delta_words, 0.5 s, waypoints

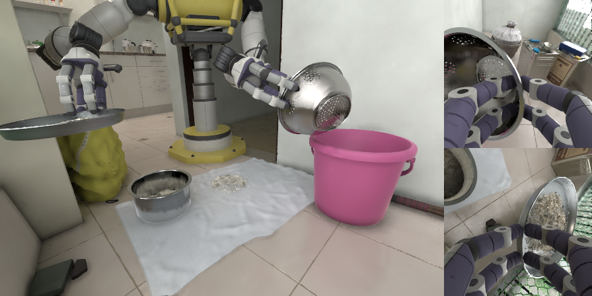R -428 82 635, 21 73 -65, 23 -68 -70, 0, tips 30 -3 232, 29 23 231, -29 22 231, -29 -5 232. L 201 60 642, 54 38 -75, -75 -18 -63, 0, tips 29 12 233, 29 -12 234, -29 -13 233, -29 10 233. Camera 513, -2 32 95, 100 5 0

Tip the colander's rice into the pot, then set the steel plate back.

R up 1 away 1 tipnear 1t500507497i500478489m500479490r500513494 L right 66 up 32 near 1 tipnear 7 ccw 7 tipleft 17t500485492i500526487m500525488r501476488
